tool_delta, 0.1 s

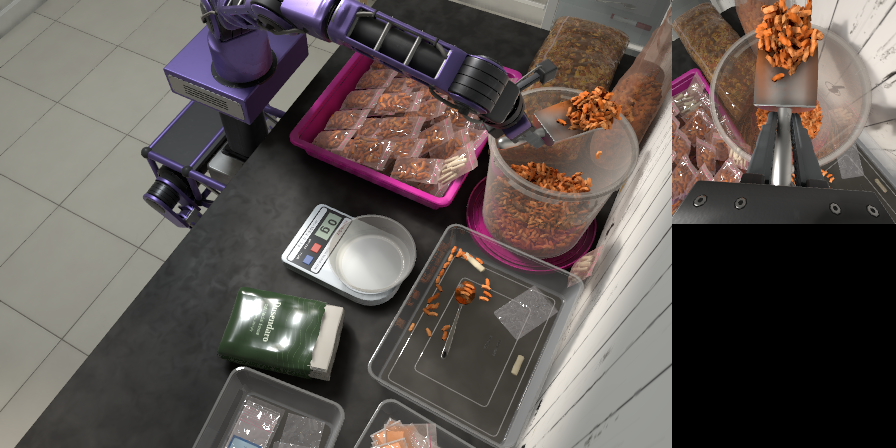R 298 818 695, 54 80 28, 33 11 -94, 16. Camera 1114, -5 84 54, 100 6 0

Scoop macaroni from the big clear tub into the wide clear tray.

R497498478499515501484
